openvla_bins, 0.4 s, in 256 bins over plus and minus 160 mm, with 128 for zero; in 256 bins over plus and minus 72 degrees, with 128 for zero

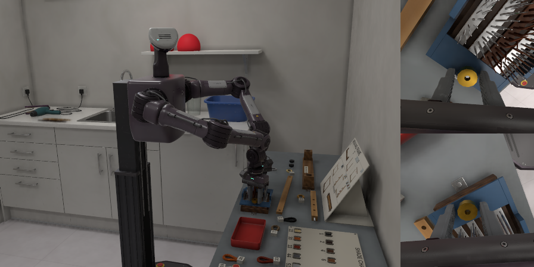R 245 294 1661, 2 97 26, -77 -15 62, 37. L 288 253 1814, 2 97 25, -95 10 -29, 37. Base. Camera 768, -2 -97 -25

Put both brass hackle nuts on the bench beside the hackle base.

129 128 128 129 195 146 1 128 128 128 129 196 146 1 128 128 128
